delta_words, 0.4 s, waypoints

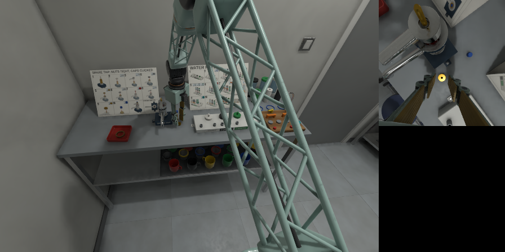R -67 693 786, 0 100 0, 62 0 79, 44. Camera 737, 0 69 72, 100 0 0

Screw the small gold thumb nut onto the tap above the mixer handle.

R down 16
